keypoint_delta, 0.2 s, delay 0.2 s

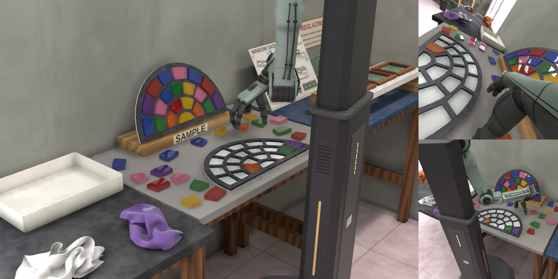R 172 852 2218, 2 100 -2, -93 1 -36, 107, tips 19 -7 149, 31 119 150, 8 120 150, -13 48 79. Base. Camera 927, 0 39 92, 100 -1 0

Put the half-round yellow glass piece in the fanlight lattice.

R420507543473500550521498458t500500500i500499500m500501500r500500500 B500500500
